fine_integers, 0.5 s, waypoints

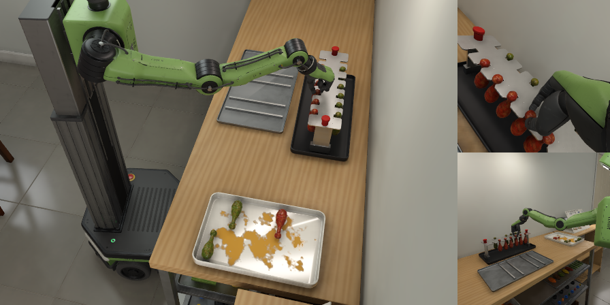R 753 10 150, -1 8 -100, 98 22 1, 6, tips 14 32 124, 17 60 125, 7 45 62, -10 43 56. Base. Camera 541 -1243 1200, -5 67 -74, 100 7 -1
75348,960,14977,-19263,-24076,-872,561,1448,3186,12388,1707,5991,12548,653,4503,6246,-1010,4309,5604,0,0,0

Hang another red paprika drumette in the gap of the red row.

75451,958,15072,-19294,-24126,-963,1873,1527,2276,12395,1477,7014,12554,653,4403,6696,-1010,4159,6054,1,0,-3
